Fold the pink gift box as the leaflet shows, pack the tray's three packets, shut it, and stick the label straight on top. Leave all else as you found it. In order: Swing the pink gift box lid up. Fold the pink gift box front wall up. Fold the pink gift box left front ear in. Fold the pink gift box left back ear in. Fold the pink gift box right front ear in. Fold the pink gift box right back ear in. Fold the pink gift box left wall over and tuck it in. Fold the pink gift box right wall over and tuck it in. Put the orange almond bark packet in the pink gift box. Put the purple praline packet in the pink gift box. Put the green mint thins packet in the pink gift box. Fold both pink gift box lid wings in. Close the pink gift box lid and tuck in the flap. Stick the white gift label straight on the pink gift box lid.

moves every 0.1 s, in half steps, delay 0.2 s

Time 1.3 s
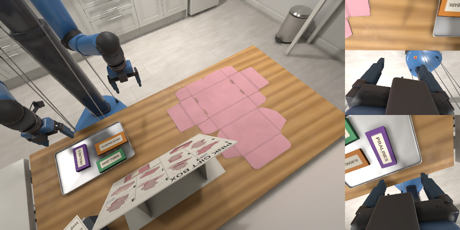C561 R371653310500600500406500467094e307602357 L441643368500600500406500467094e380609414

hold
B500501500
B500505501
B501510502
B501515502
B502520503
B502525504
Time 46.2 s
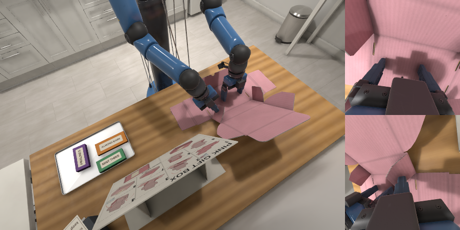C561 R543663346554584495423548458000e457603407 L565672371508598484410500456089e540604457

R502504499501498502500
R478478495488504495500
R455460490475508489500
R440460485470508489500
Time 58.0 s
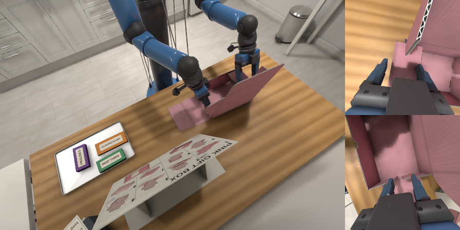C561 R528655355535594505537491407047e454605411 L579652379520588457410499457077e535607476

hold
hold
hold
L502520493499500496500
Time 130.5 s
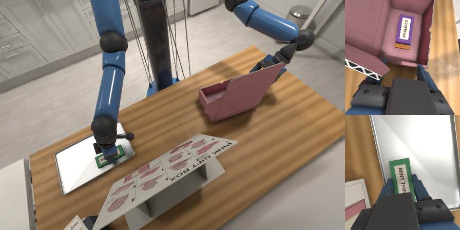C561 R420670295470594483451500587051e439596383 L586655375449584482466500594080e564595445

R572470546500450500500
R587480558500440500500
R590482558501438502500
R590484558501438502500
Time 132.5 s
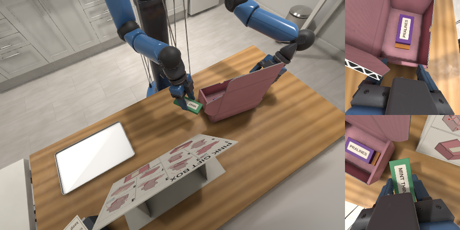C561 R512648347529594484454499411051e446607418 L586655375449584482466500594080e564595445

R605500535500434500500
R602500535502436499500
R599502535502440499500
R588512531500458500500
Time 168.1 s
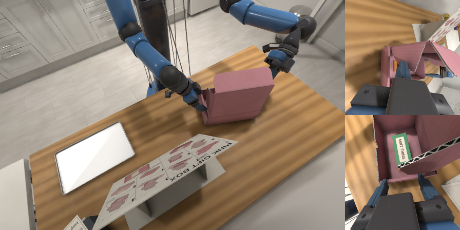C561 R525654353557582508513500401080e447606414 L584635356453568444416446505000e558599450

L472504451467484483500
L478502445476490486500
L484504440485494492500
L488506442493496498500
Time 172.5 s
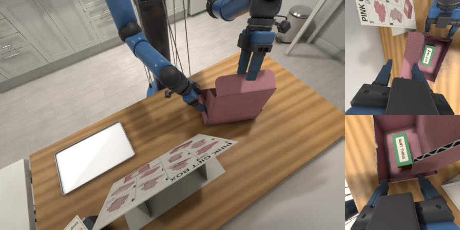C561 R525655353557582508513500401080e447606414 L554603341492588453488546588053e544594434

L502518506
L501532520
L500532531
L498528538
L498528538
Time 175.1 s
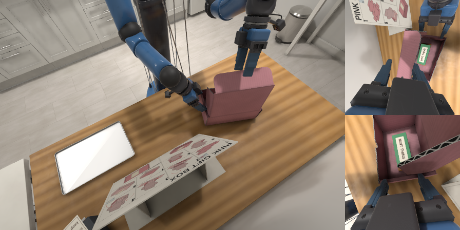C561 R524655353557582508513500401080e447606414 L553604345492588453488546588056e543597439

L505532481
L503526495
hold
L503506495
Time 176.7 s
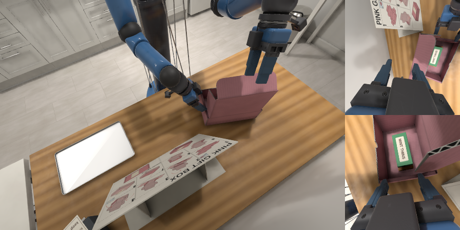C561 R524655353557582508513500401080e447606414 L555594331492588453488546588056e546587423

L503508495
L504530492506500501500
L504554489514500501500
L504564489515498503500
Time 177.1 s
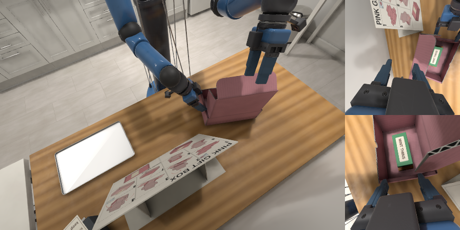C561 R524655353556582508513500401080e447606414 L555595331492588453488546588056e546587424

L505562493513498503500
L502546512
L499528527
L498520538499500498500
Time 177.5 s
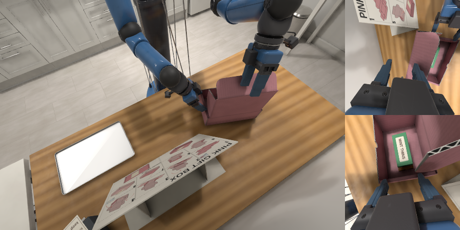C561 R524655353557582508513500401080e447606414 L555608331491592462487536592056e546587423

L498516541496500498500
L498518541494500499500
L496520539494500499500
L496522539493500501500
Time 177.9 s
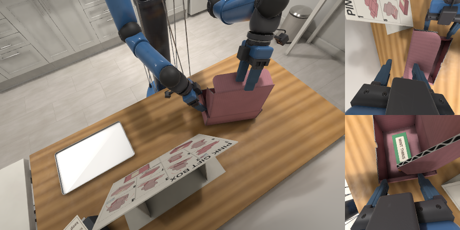C561 R524655353557582508513500401080e447606414 L554611339492592461488538592056e544593431

L498524538493500501500
L497526537494500499500
L497528537494500499500
L497530537
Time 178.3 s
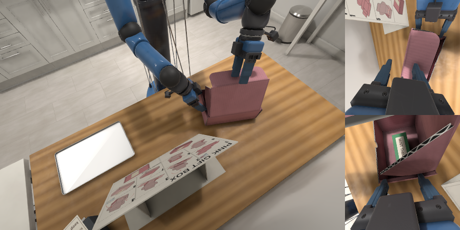C561 R524655353556582508513500401080e447606414 L553614348492589456487543589056e542599443

L498530533
L500522518
hold
hold
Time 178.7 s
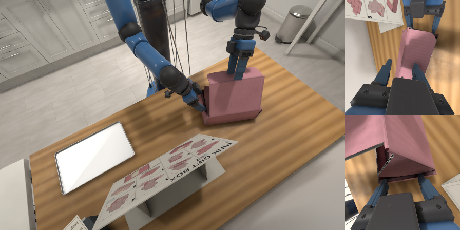C561 R524655353556582508513500401080e447606414 L552621358492588453488546588056e540603454

hold
L499524511
L496544527
L493554532
L492552525
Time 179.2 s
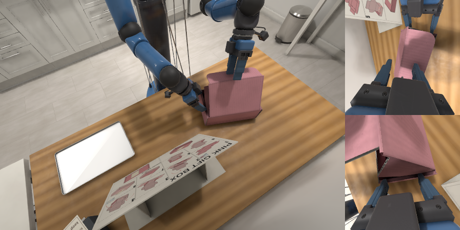C561 R524655353556582508513501401080e447606414 L551622359492588453488546588056e539604457

L496534511
R501532504504498507500 L500514500
hold
hold
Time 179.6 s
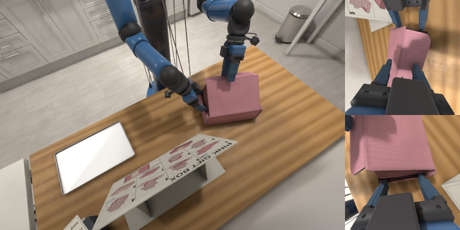C561 R524655353556582508513500401080e447606414 L550632366492588453488546588056e537606466

L501524494
L498542494503502500500
L497544487511502501500
L499542480518500503500
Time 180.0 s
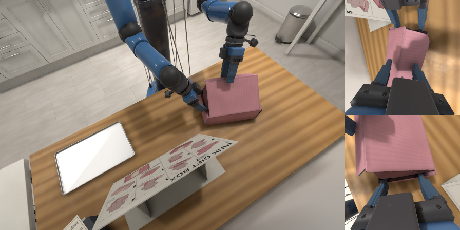C561 R524655353556582508513501401080e447606414 L549635366492588454488545588056e536606466

L501540476517500504500
L502538480511500504500
R501532504 L503524487
L504510492500500500497
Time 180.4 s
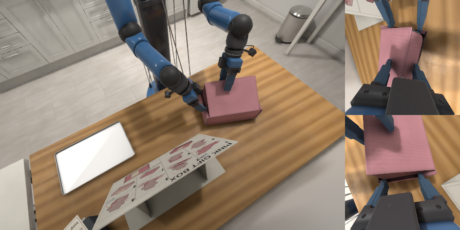C561 R524655353556582508513500401080e447606414 L548643363491593464488535593057e537605461

hold
hold
hold
hold
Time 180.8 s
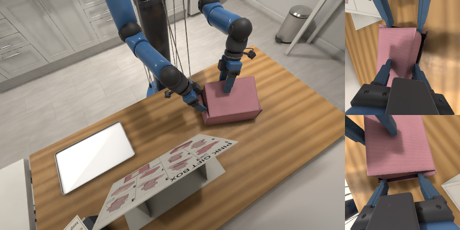C561 R524655353556582508513500401080e447606414 L548644363491593465488534593057e538605459

hold
hold
L502522496497500500506
L502536499494498499500
L503530497
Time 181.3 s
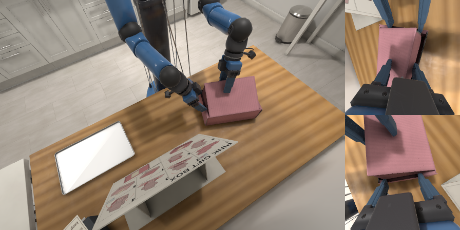C561 R524655353556582508513500401080e447606414 L548644363491593464488534593056e538605459

hold
hold
hold
hold
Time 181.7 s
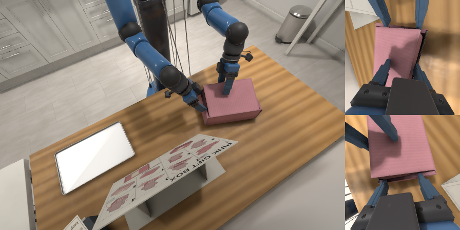C561 R524655353556582508513500401080e447606414 L548649364492592462487537592062e537606463

hold
L502506506499496496500
R501530504 L500508518502494490500
R498520504 L498516520516496492500
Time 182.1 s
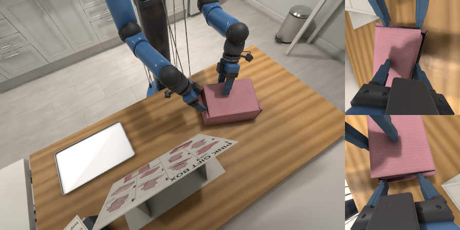C561 R524655353556582508513500401080e447606414 L548649364492592462487537592062e537606462

R495506504 L500526516531500500500
R486496502 L501530510532500504500
R479486499 L501530507525500502500
R485486497 L499520506514500501500
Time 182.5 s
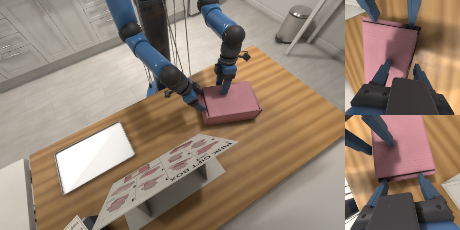C561 R524655353555583508513501401081e447606414 L548653368496597476486523596062e536605461

hold
hold
R500500500
hold
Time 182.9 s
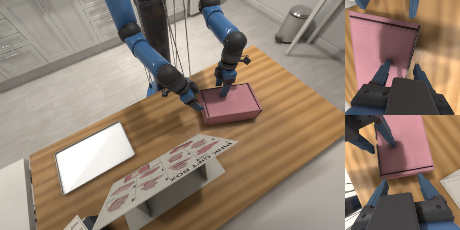C561 R521653353554584509514502401080e447606415 L548656368496599484486515598062e537604456

hold
hold
hold
R500500503
R497500503
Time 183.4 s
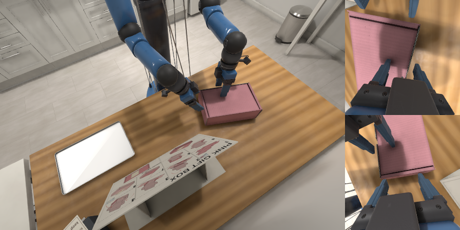C561 R521653353554584509514502401080e447606415 L548656368496599484486515598062e537604456

hold
R500500500
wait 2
R497484500 L503488503
R494466499 L505472503
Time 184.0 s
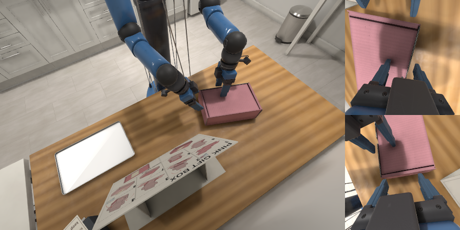C561 R520653353554584510514502401080e446606415 L548656368496599484486515598062e537604456

R493460498 L507462499
R492462494503504497485 L509462505501496502500
R487466469521524491500 L525470534500476503500
R482468437541546481469 L543478561497456505497
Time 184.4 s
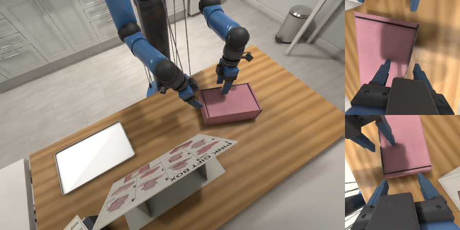C561 R519647353554584509514502401080e446606415 L549651369495599484486515598062e538604456

R473464421551554473500 L549482574496446508500
R464458416552554472460 L551482577496444508500
R454452413551552471466 L551482577498444507500
R444446414548550470474 L548482577498444507500
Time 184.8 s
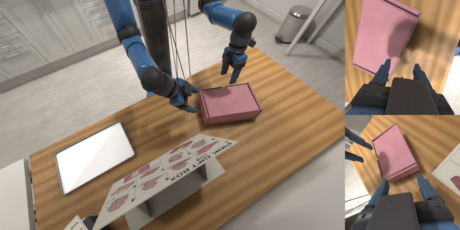C561 R515639341567573513487528405069e447605408 L557645380496598481458515590062e537606465

R438444419547546472500 L548482577497444505497
R433446423544540471500 L551482577497444505495
R427444428540536470500 L553482576498444507500
R422444432538534471500 L553482576498444507500
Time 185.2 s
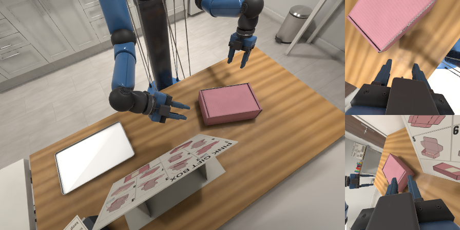C561 R505629324584554508467562429029e443602397 L567641395498598478428514568056e534607478

R419444437537532469500 L551482577498444507500
R416444443534530469500 L551482577498444507497
R414446450530526470500 L552482579497444505500
R415448454528522471500 L552482579497444505500
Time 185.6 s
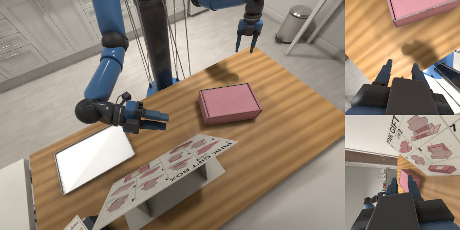C561 R486615307596529495471589465029e436599390 L579637414503597475404510526054e528607485

R421454464524518472500 L552482579498444507500
R429458471519516476500 L551484577498444507496
R438464476516514482500 L551484574498446507500
R449470483513510484500 L546484568499452506500
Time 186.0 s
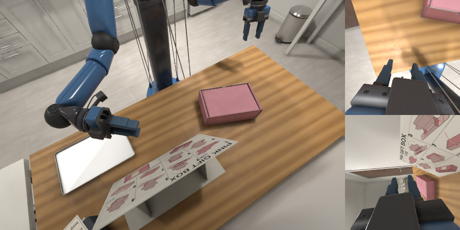C561 R467603297598510483488599490029e429596385 L591632431508596475402504483051e524606485

R471484493507506489500 L529490541500470503500
hold
R500500500500500500500
hold
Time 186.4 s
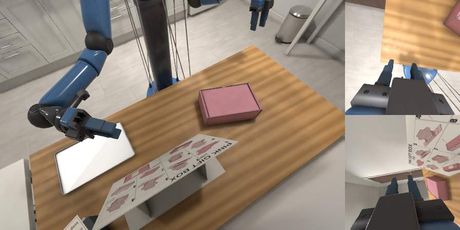C561 R456597293597500475500600500029e425595384 L600629444512596477412499452047e524607482

L501500502
R500500500
B501498500
L500500500 B502490500
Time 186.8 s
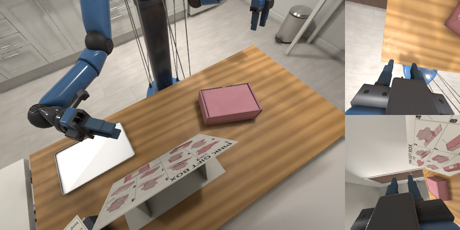C561 R456597293597500475500600500029e425595384 L600629445512597477413500451047e524607482

B504480500
B507469500
B510460500
B511453501
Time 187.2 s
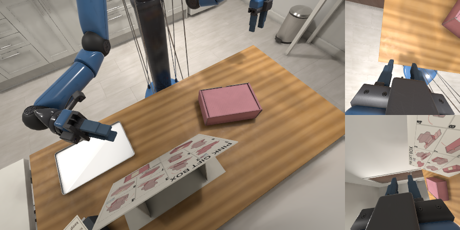C561 R453596290597500475500600500029e421595381 L596630441512597477413499451047e521607479

B512447501
B513443500
B514441500
B514441501
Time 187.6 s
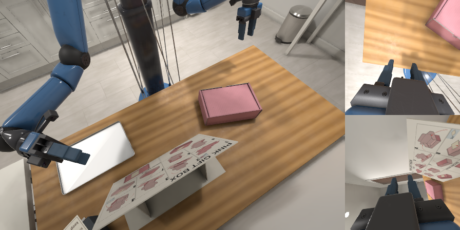C561 R435597274597500475500600500029e406595367 L579629425512597477413500451047e506607465

B513443501
B512446500
B511451500
B510459501
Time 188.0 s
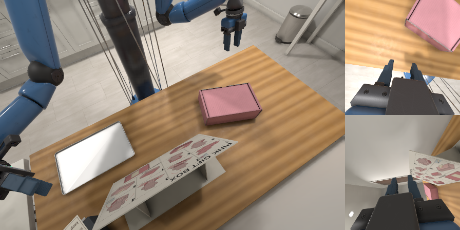C561 R418597258597500476500600500029e386595348 L561629410513597477413500451047e486607447

B508467501
B505477500
B503487500
hold
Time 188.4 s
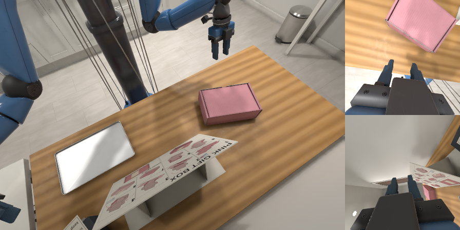C561 R402598244597500476500600500029e372595335 L546629396513597477413500451047e471607434

hold
hold
hold
hold
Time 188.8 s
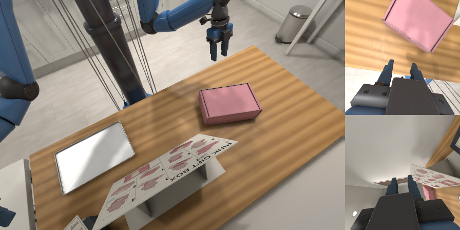C561 R402597243597500476500600500029e370595333 L545630395513597477413500451047e469607432

hold
R499502498 L499502498
R501510502e500510500 L501510502e500512500
R503522503e500526500 L501524502e500526500
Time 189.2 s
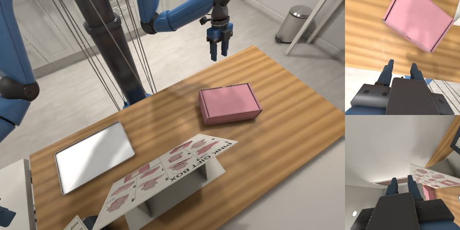C561 R401597243597500476500600500029e370595333 L545629395513597477413500451047e469607432

R501534502e500538500 L501536502e500538500
R500544500e500540500 L500544500e498540501
R499552498e500540500 L499550498e494540502
R499546498e500540500 L499546498e496540501
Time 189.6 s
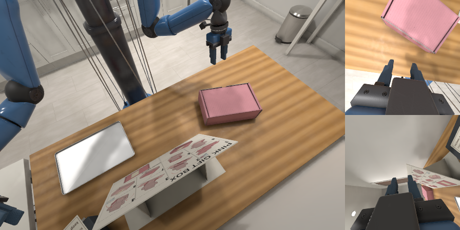C561 R402602243597500476500600500029e370600333 L545635395513597477413500451047e469612432

R500540500e500540500 L498540501e500540500
R501538502e500540500 L500538503e500540500
R501538502e500540500 L501540502e500540500
R500538500e500540500 L500540500e500540500
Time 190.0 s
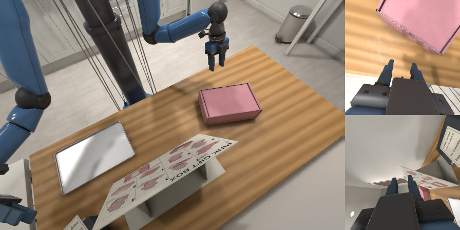C561 R402614243597500476500600500029e370609333 L545646395513597477413500451047e468620432

R499540498e500540500 L500538500e500540500
R499542498e500540500 L500540500e500540500
R498538501e500540500 L500538500e500540500
R500536503e500540500 L500538500e500540500
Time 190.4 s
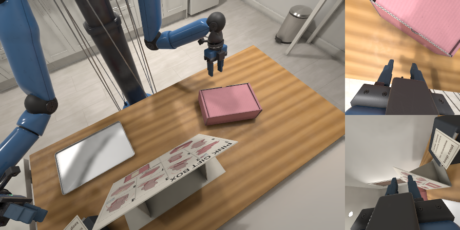C561 R402623243597500476500600500029e370618333 L545655395513597477413500451047e468629432

R501538502e500540500 L500538500e500540500
R500536500e500540500 L500536500e502540499
R500528500e500540500 L500528500e506540498
R500514500e500526500 L500516500e504528499
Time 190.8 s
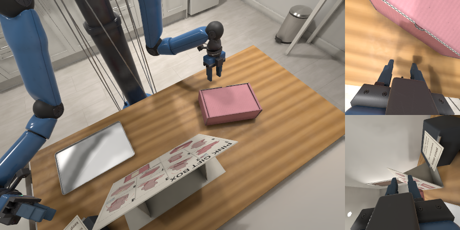C561 R402632243597500476500600500029e370627333 L545664395513597477413500451047e468638432

L500504500
hold
hold
hold
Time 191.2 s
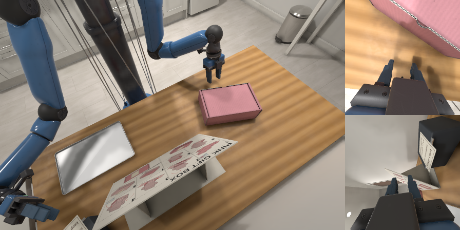C561 R402634243597500476500600500029e370632333 L545667395513597477413500451047e469644432

hold
R498534491500502500500
R496566483500506500500
R496576480500508500500
R497574481500508500500
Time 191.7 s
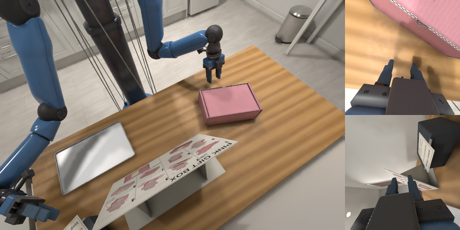C561 R402637242597500475500600500029e370632332 L545667395513597477413500451047e469644432

R506558476
R517538473501504502500
R524518475
R526506478
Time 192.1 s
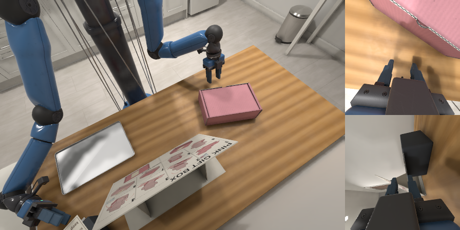C561 R401653237596499471501600500029e368629327 L545667395513597477413500451047e469644432

R517500486
hold
hold
R498500501500500500471
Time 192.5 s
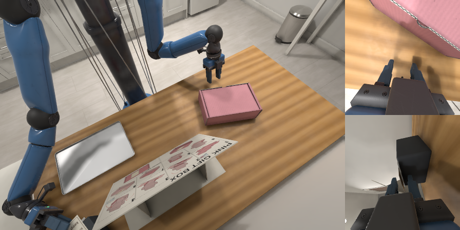C561 R406655233595500470500600500029e370625322 L545667395513597477413500451047e469644432

hold
hold
hold
hold
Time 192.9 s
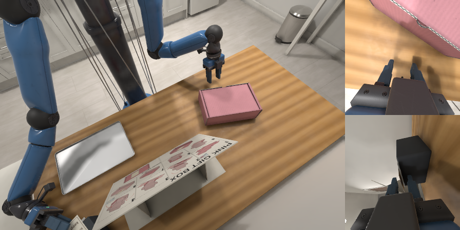C561 R406655233595500470500600500021e370625322 L545667395513597477413500451047e469644432

hold
hold
hold
R498496501 L530476508488492486490
R497486503 L557452512478486477482
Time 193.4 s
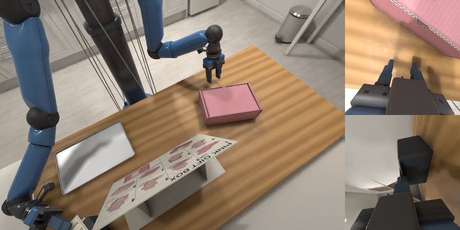C561 R406655233595499470500600500000e370625322 L545667395513597477413500451047e469644432

R494470505 L537442482477490485500
R491458508 L502444446482496500480
R489450509 L471454425485502507500
R492446512 L454464416486506509500
